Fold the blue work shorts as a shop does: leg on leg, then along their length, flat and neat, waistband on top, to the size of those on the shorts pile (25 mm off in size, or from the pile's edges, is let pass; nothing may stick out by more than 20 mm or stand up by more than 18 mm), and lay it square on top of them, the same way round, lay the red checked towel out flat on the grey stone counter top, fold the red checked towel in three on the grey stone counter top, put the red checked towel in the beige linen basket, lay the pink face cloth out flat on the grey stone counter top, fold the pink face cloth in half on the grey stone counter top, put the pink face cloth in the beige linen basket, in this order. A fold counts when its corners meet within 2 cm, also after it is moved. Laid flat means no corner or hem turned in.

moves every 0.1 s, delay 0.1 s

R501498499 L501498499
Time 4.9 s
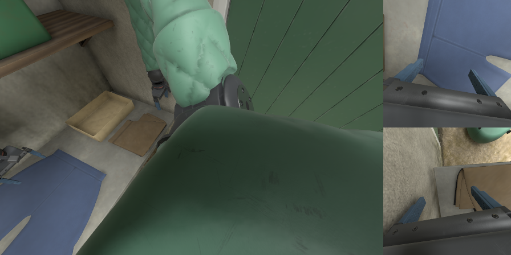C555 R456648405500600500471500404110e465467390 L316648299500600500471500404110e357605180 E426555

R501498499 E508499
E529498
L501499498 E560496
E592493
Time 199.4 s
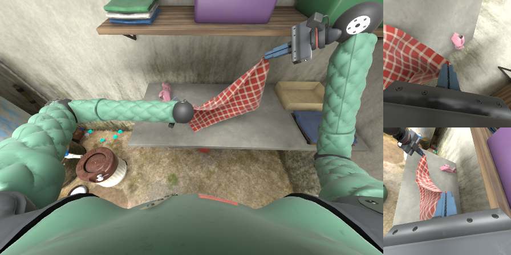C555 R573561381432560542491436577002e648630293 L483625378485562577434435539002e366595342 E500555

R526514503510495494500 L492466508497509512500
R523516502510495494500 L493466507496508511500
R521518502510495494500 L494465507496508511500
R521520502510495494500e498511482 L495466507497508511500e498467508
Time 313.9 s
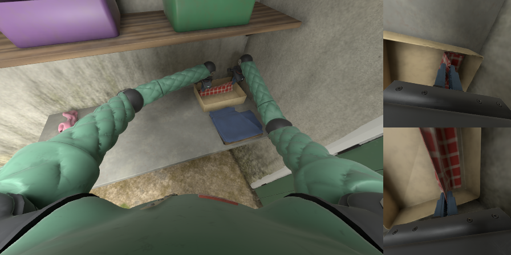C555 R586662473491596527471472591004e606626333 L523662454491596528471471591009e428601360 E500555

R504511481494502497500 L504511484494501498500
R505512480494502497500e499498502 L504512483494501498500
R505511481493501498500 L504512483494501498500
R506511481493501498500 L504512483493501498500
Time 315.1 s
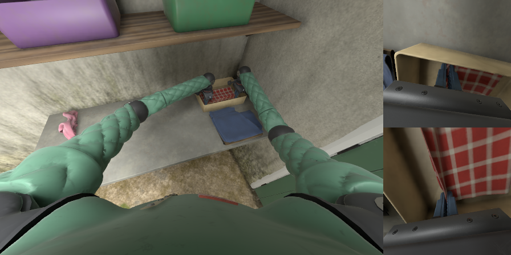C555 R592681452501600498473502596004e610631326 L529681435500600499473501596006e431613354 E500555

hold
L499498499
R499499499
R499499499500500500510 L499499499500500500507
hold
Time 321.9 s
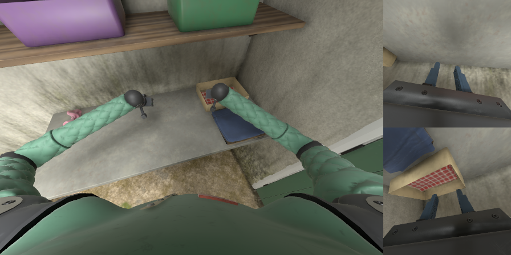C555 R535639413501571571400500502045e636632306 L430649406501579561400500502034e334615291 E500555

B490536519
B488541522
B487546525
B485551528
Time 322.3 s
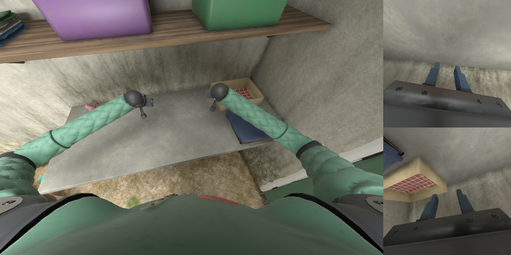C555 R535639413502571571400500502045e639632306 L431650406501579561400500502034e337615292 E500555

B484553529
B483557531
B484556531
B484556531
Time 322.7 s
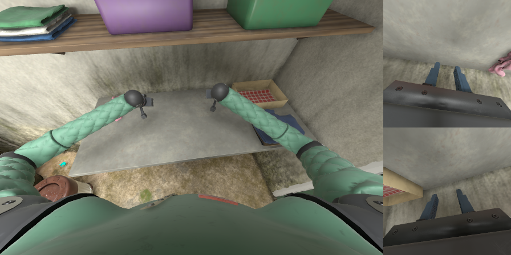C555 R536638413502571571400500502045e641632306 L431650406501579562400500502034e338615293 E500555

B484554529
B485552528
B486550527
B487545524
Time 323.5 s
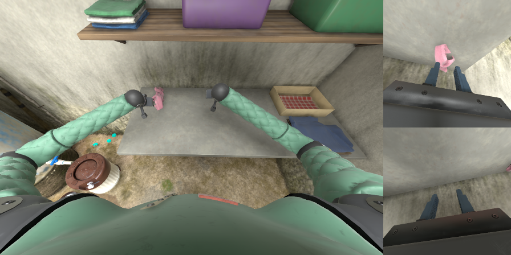C555 R537638413502571571400501502045e640632307 L432650406502579562400500502034e337615292 E500555

B497510505
hold
hold
hold
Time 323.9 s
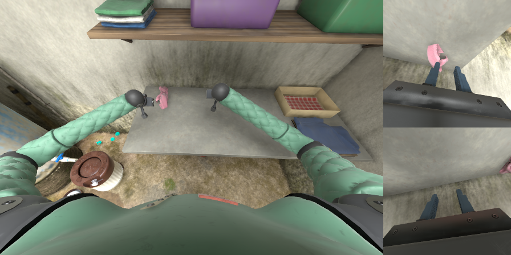C555 R537639413502571571400501502045e638632307 L432650406502579562400500502034e335615292 E500555

hold
hold
L500502505501499500500
R501499499 L501506512501497500500
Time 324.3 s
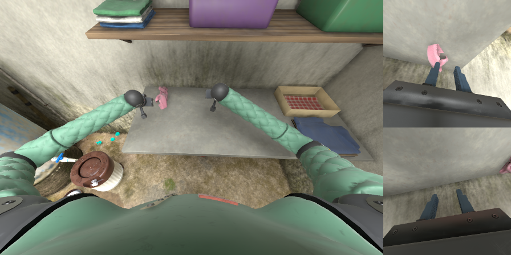C555 R536638413502571571400501502045e636632307 L431650406501579562400500502034e334615291 E500555

L502511520501495500500
L502514525502494500500
L502515527502493501500
L500514527502493501500
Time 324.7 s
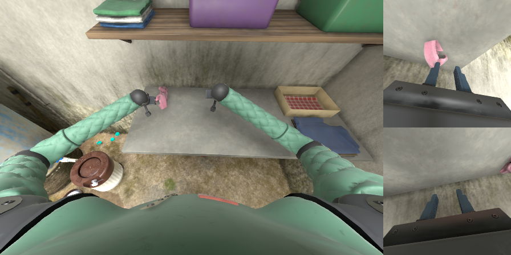C555 R536639413502571571400500502045e636632307 L431656416497577563400500495034e340620295 E500555

L500514527502493500500
L500514526502494500500e522512518
L501514527502494500500e523511519
L501514526502493501500e524512519
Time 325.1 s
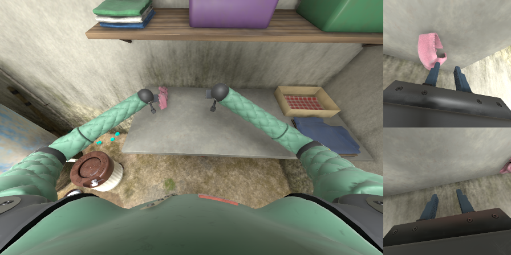C555 R536639413502571571400501502045e636632307 L431663428490576564401500485034e348626301 E500555

L501512520502494501500
L501507514502496500500
L501502507
L500499501
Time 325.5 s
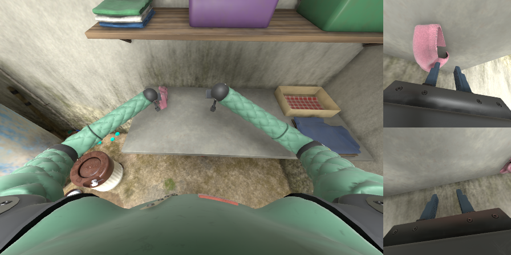C555 R536638413502571571400500502045e636632306 L432668436485574565403500477034e356630305 E500555

hold
hold
hold
hold
L500498499
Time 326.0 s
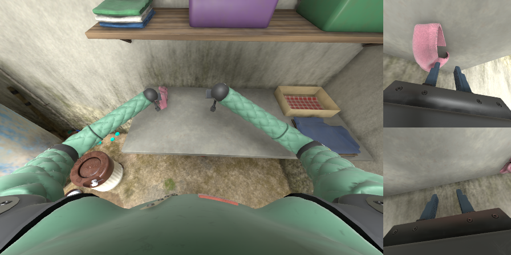C555 R536638413502571571400500502045e636632307 L432668437485574565403500477034e356630306 E500555

L499498499
hold
hold
hold
L500499499500502503500
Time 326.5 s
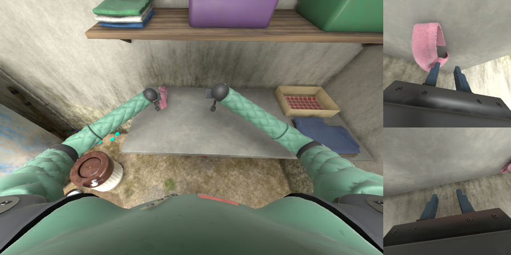C555 R536638413502571571400500502045e636632307 L431668437485574565403501477034e356630306 E500555

L499499499500504506500
L499499499500506508500
L499499499501507510500
L499499499501508511500
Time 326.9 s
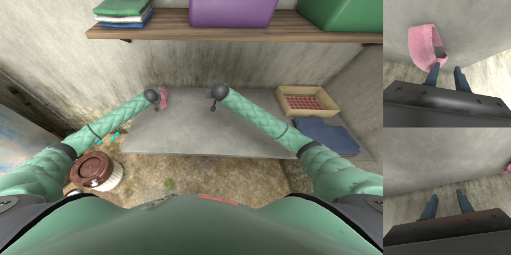C555 R536638413502571571400500502045e636632307 L430668437483573567402491484034e355629306 E500555

L500500498500508512500
L499500499500508512500
L500501499501508512503
L499502499501508511500
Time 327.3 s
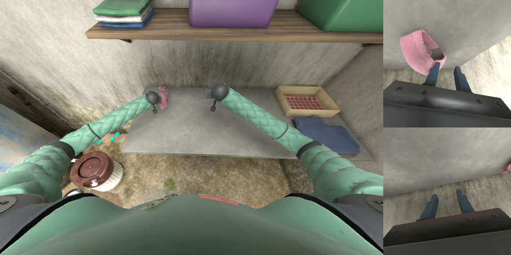C555 R536638413502571571400500502045e636632307 L430669437478568570404474496034e354626308 E500555

L500502499500508511500e500493507
L500502499500508512500
L500502499501508512500
L500503499501508511500
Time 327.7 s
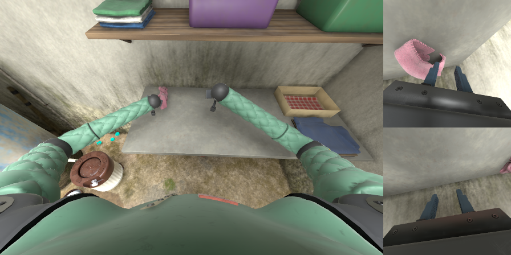C555 R536639413502571571400500502045e636632306 L430671437475564573410457507037e353624309 E500555

L501504499501508511500
L501506499500508511500
L500507499500508511500
L500505499501506509500
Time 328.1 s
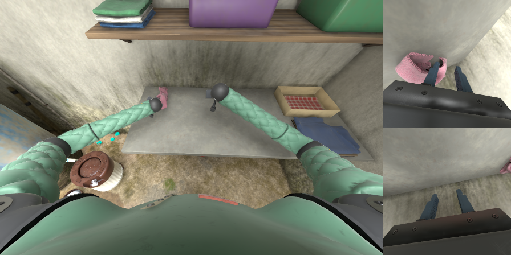C555 R536639413502571571400500502045e636632306 L430673437474559576418445516037e352622310 E500555

L501504499501504507500
L501501499
L500500499500501501500
hold
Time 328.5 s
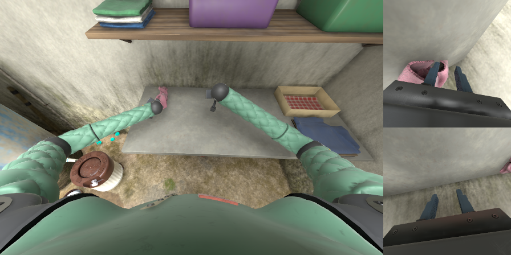C555 R536639413502571571400500502045e636632306 L430676437474556579426436520037e352622310 E500555

L500498499
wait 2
L504499501
L506501504500500499500
L503501508
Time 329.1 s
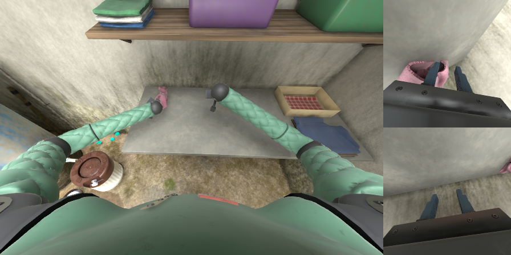C555 R536639413502571571400500502045e636632306 L430676437474556579426436521037e352622310 E500555

L499500511e508499511
L497500512
L497500511
L497499508
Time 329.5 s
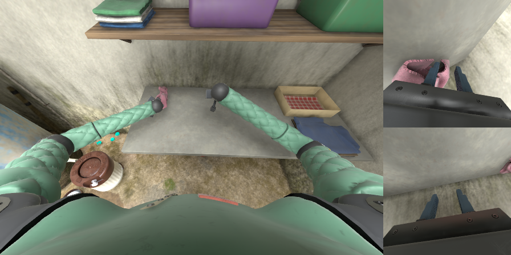C555 R536639413502571571400500502045e636632306 L430677442474556579425437521037e354622313 E500555

L498498504
hold
L500498499
L500498499500500500491
hold
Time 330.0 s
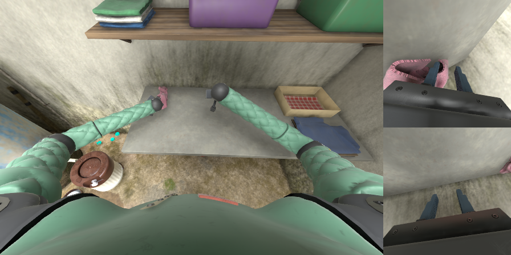C555 R536638413502571571400500502045e636632306 L429677444474556579425437521037e355622314 E500555

hold
hold
L501499499500500500489
L501499498
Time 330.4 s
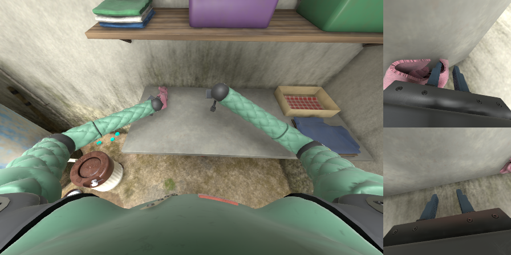C555 R536638413502571571400500502045e636632306 L429677444474556579425437521028e355622314 E500555

L501499498500500501491
L501499498
L501500498500500500495
hold
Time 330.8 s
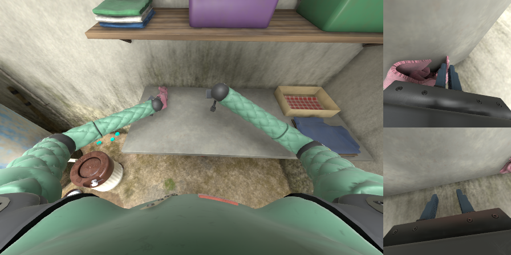C555 R536638413502571571400500502045e636632306 L429677444474556579426436521007e355622314 E500555

hold
L501499499
hold
hold
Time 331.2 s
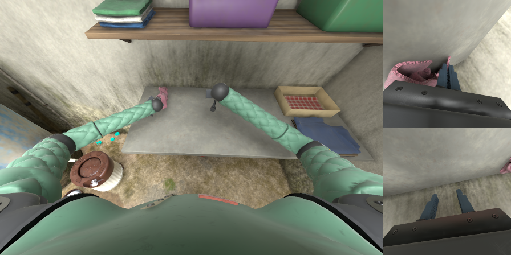C555 R536638413502571571400500502045e636632306 L430678444474556579426437521003e355622313 E500555

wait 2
R501498494501499500500 L500491497499502501500
R501498488501497500500 L501483495498504503500
R500498482502496501500 L502474493498506505500
R500499478503495501500 L504469490497507507500e491482506
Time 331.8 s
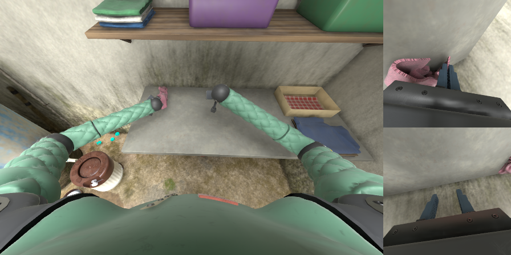C555 R536638410501570571400501500045e638632305 L430675443475557578427436524003e353620313 E500555

R500499476503494501500 L506466487496508507500e490479507
R500498476503494501500 L507467486495508507500
R500499476503495501500 L508470484495508506500
R499499476503495501500 L510471483496508506500
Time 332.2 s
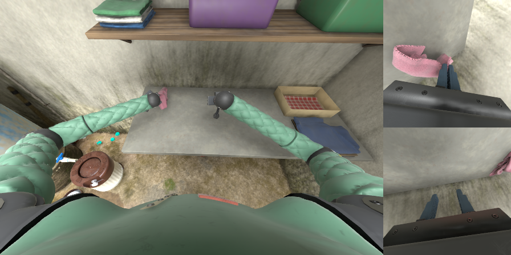C555 R535638401493567574400499492045e644632298 L432662438478559578438430535003e348612315 E500555

R498498477502495501500 L511472482497507506500
R498498476502495501500e511495490 L512472481496507506500
R497497477502495500500 L513474480496507506500
R497498478502495500500 L514473480497506506500
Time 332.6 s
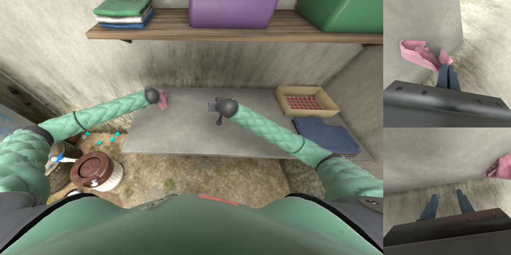C555 R534638391487564576401498485045e649631291 L436650431482561577449427546003e343605315 E500555

R497498478502495501500 L514474480497506505500e499487508
R498498479503496501500 L514473480497506505500
R497498480503496501500 L514474480496506505500
R496498480502495501500 L515474481496507505500
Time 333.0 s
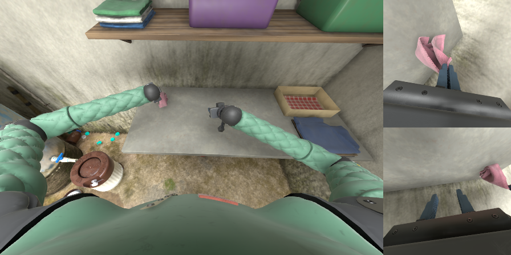C555 R533637383482562577402499478045e654630285 L441640423484563576459426553003e342599317 E500555

R496498481502495501500 L514473482497507505500
R497499481502496500500 L514472482497506506500
R496498482502496500500 L514473482497506505500
R496498483502496501500 L514472482497506505500
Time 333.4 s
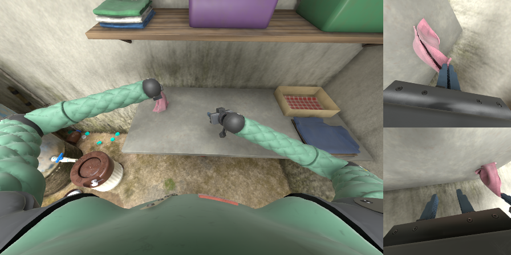C555 R531637374476559577404499471045e657629280 L448628414486566574471426561003e341595320 E500555

R497499484502496501500e506496494 L513472483497505504500e505487513
R496499484502497500503e505496496 L514471484497504504500
R496499485502497500500e503498496 L514471484497505504500
R495499485502496501500 L514471484498505504500
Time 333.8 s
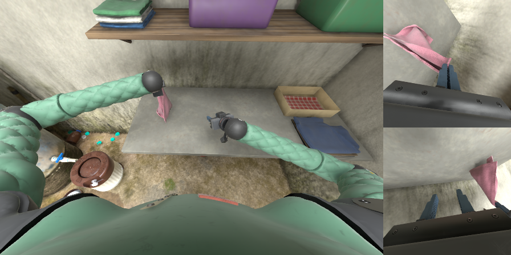C555 R529637367471556578406499466045e659628277 L454616407487568572481427566003e343589325 E500555

R495499485501496501500 L514471484498505504500
R495499486501497500500 L514471484497505504500
R495499487502497500500 L514471485497504504500
R495499487502497501500 L514472485498504504500
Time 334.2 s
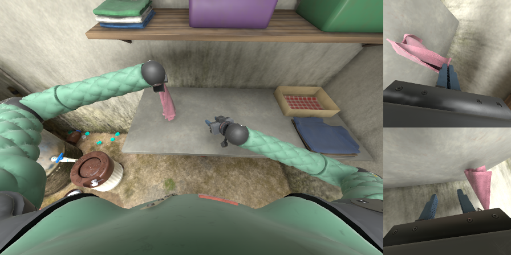C555 R527637362467554577408499461048e661628273 L459605401489570571490428569003e346584330 E500555

R495499487502497501500 L514471485498505504500
R494499487502497500500 L514471485498505504500
R493498488502496500500 L514470485498504504500
R494499489501496501500 L514471486498504504500e513485517
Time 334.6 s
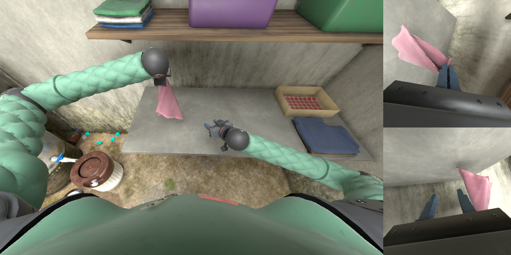C555 R525637356463552577410500457048e661628270 L466591394489572569500431572003e351579337 E500555

R495500492501498501500 L512477488498503503500e510485514
R496500495501498500500 L508483491498503502500e507482510
R497499497 L503491495e503487505
L500496498e499495501
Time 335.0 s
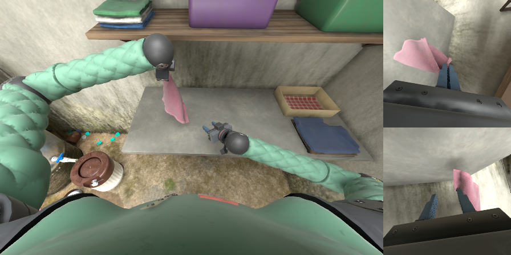C555 R522637353459550576412500453048e661629269 L471582389489573567507433574003e355571343 E500555

hold
hold
hold
hold
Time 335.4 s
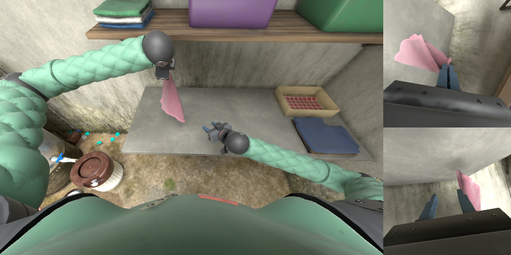C555 R522637353459550576412500452048e662628269 L471581389489573567508433574003e355570343 E500555

hold
hold
L499499498
hold
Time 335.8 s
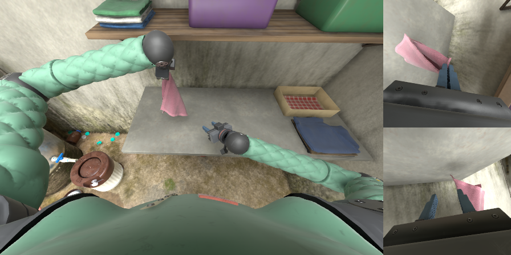C555 R522637353459550576412500452048e661628269 L471581389489573567508433574003e355570343 E500555

hold
L499498499
hold
hold
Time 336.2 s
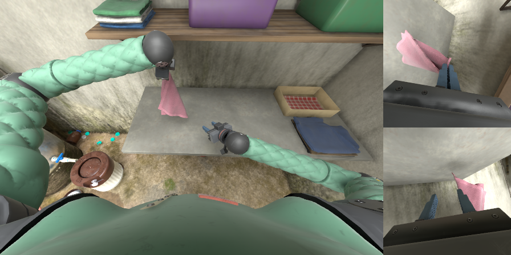C555 R522637353459550576412500452048e662628269 L471581389489573567508433574003e355570343 E500555

hold
hold
hold
hold
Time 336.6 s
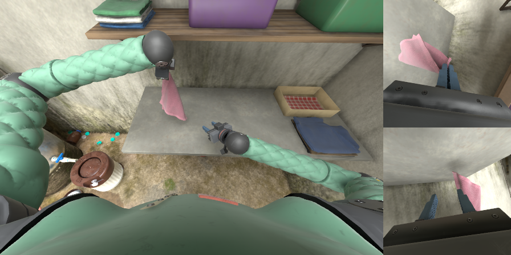C555 R522637353459550576412500452048e661628269 L471581389489573567508433574003e355570343 E500555

hold
hold
hold
hold
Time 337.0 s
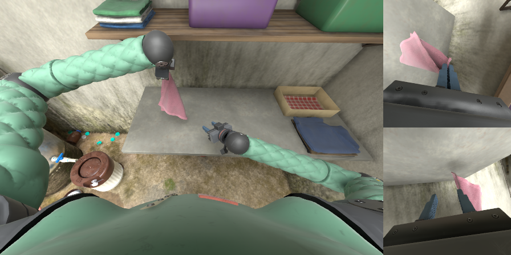C555 R522637353459550576412500452048e662628269 L471581389489573567508433574003e355570343 E500555

hold
hold
hold
hold
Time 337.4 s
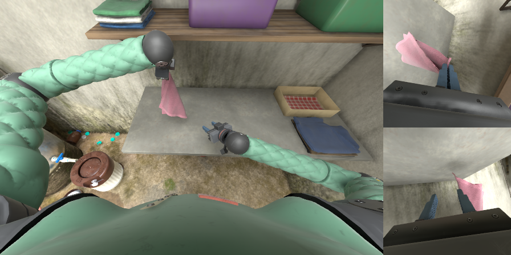C555 R522637353459550576412500452048e662628269 L471581389489573567508433574003e355570343 E500555

hold
hold
hold
hold
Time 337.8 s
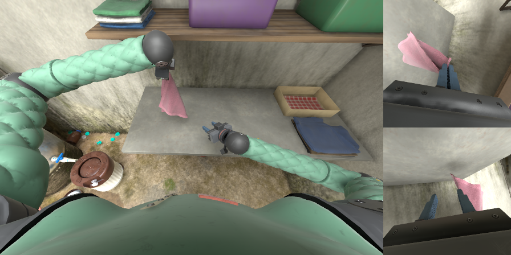C555 R522637353459550576412500452048e661628269 L471581389489573567508433574003e355570343 E500555

hold
hold
hold
hold
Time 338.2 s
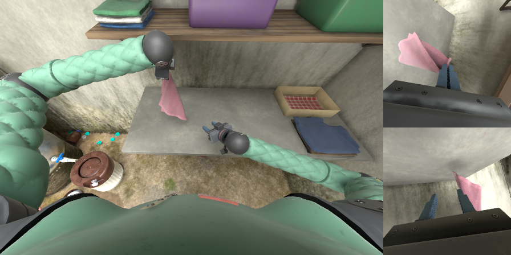C555 R522637353459550576412500452048e662628269 L471581389489573567508433574003e355570343 E500555

hold
hold
hold
hold
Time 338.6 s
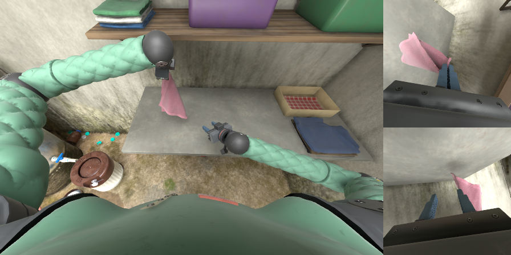C555 R522637353459550576412500452048e661628269 L471581389489573567508433574003e355570343 E500555

hold
hold
hold
hold
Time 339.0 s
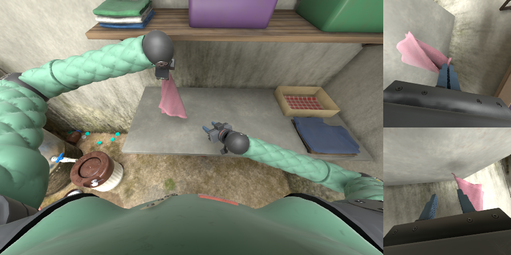C555 R522637353459550576412500452048e661628269 L471581389489573567508433574003e355570343 E500555

hold
hold
hold
hold
